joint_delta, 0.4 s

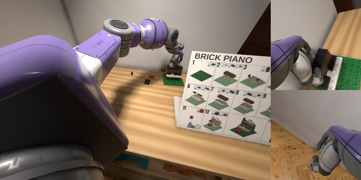R joints 49 124 4 97 -82 77 -131, 454 -490 327, 0 0 -100, 76 -65 0, 7, tips 17 31 107, 18 63 108, 6 44 74, -10 40 66. L joints -40 128 64 51 104 -46 5, 694 467 83, 0 0 -100, -99 -12 0, 16, tips 17 -25 107, 17 -67 108, 7 -45 63, -10 -43 56. Torso joints 261. Base. Head 60 40. Camera 171 74 392, 38 66 -64, 87 -50 0

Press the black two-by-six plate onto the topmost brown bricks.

R500500500500500500500499t500501500i500500500m500500500r500500500 L497502499497500502503485t500494498i501505498m500500500r500501500 B500500500
